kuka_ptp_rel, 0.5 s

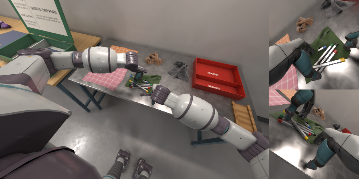R joints 64 31 -81 120 15 -87 73, 535 34 22, -1 -5 -100, 99 16 -2, 90, tips 21 3 153, 30 114 155, 6 113 154. L joints 74 55 -78 115 46 -72 63, 605 204 48, -25 0 -97, -97 1 25, 87, tips 21 -2 153, 30 -109 155, 6 -111 154. Torso joints 514. Base. Head 24 57. Camera 153 28 672, 49 22 -84, 41 -91 0

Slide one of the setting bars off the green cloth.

R: PTP_REL {A1 0.06, A2 0.01, A3 0.04, A4 0.02, A5 0.04, A6 -0.02, A7 -0.03}
R: GRIP(89.3)
R: SET_index({index_x -0.2, index_y -0.5, index_z -1.2})
L: PTP_REL {A1 0.60, A2 -1.10, A3 0.72, A4 -3.87, A5 1.44, A6 1.11, A7 -2.86}
L: GRIP(93.3)
L: SET_index({index_x 0.5, index_y -5.0, index_z -0.8})
L: SET_middle({middle_x 0.0, middle_y -1.4, middle_z -0.3})
